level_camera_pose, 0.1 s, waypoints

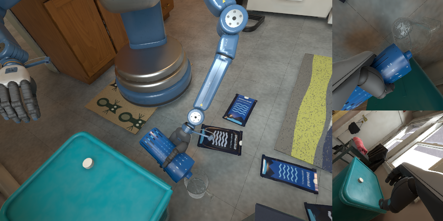R -547 430 380, 12 76 -63, 54 -58 -60, 65, tips 22 23 176, 30 109 178, 5 109 178, -18 110 172, -39 113 155. L -119 799 305, -67 -1 -75, 15 -98 -13, 28, tips 23 -42 176, 30 -92 178, 5 -90 178, -18 -90 172, -39 -94 155. Camera 1009, -11 78 62, 99 14 0
R363607345512576437554442440065t500500500i500500500m500500500r500500500l500500500 L470700326433499425515402487028t500500500i500500500m500500500r500500500l500500500

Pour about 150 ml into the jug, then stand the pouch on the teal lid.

Ri500501500 L469702326433499425507400494013t502462486i499523492m500512496r500502499l500501500
